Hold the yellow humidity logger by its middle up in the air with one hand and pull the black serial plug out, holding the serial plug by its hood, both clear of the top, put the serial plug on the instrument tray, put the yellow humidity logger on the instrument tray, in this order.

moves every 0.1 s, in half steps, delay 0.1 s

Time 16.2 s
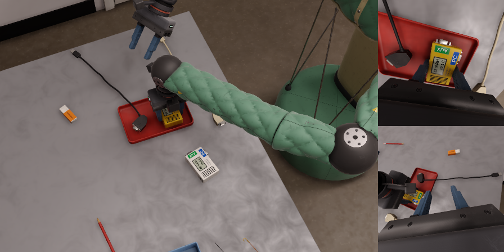C560 R460807484456573447423500563048e483766640 L482840452499600500593501536054e593770390

hold
L503496500500500500514
hold
hold
hold
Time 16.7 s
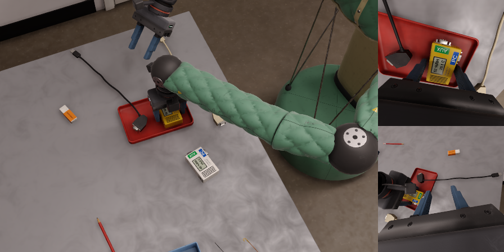C560 R460807484456573447423500563048e483766640 L482840452499600500593501536068e593769390

L503496500
L503478500
L503456500
L503434498
L504418499
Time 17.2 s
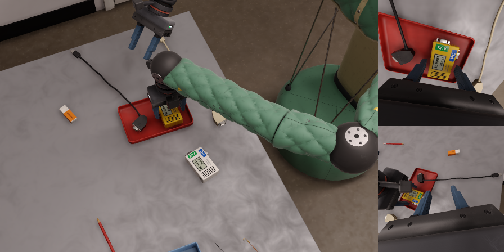C560 R460807484456573447423500563048e483766640 L482833452499600500593501536068e593766390

L503410500e491462504
L503416500e489464508
L503430500e491474509
Re496500488 L503450500e490484507
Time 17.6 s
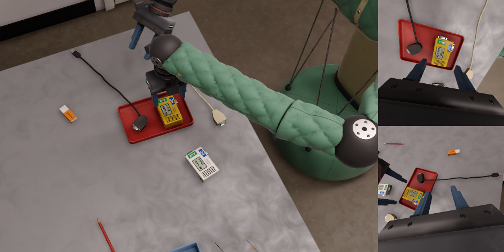C560 R460807484456573447423500563048e483766640 L483817452499600500593501536068e593759389

L502474499
L502486499
hold
hold
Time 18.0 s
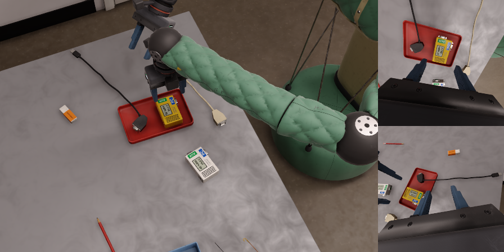C560 R460808484456573447423500563048e483766640 L483813452499600500593501536068e593756390

hold
hold
hold
hold
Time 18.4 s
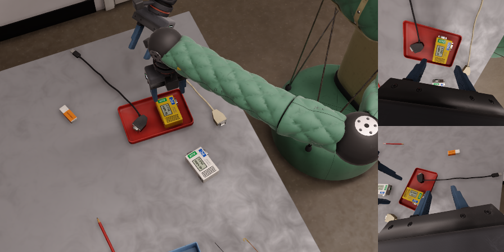C560 R460807484456573447423500563048e483766640 L482813452499600500593501536068e593756390

hold
hold
hold
hold
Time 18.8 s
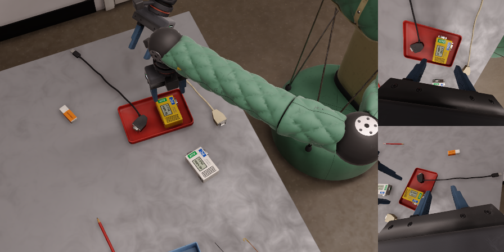C560 R460807484456573447423500563048e483766640 L482813452499600500593501536068e593756390

done
